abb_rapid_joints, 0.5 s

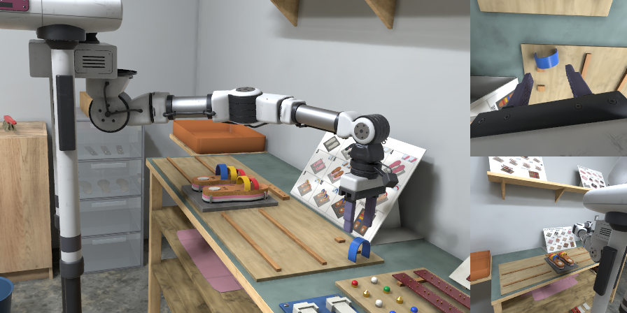R joints 18 96 96 52 81 89 6, 731 -467 93, 0 0 -100, -97 -26 0, 58. Torso joints 654. Base. Camera 50 -1341 508, 37 90 -25, 93 -37 6
MoveAbsJ [17.8,96.1,96.4,51.8,81.3,89.0,5.7], vmax, fine, tool0;
g_MoveTo 58.1;
Set_torso [654.0];
Set_base [0.0,0.0,0.0];

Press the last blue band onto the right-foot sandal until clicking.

MoveAbsJ [20.0,95.2,96.8,48.1,82.0,88.0,8.8], vmax, fine, tool0;
Set_base [-0.2,0.1,0.0];
